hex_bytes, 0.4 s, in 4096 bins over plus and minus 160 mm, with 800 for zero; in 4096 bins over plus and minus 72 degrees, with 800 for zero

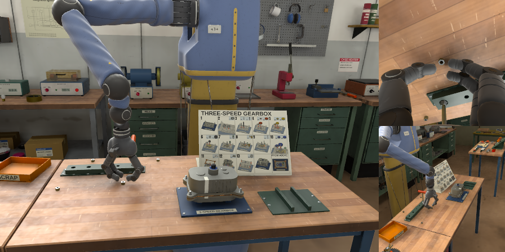R -238 534 972, 0 100 0, -96 0 28, 22, tips 0 -23 159, 15 22 160, -15 22 160. Base. Camera 552, 1 31 95, 100 -2 0

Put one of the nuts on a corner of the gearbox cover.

80B7F38797FF80A7EBDAE800800800800800800800800800800800800
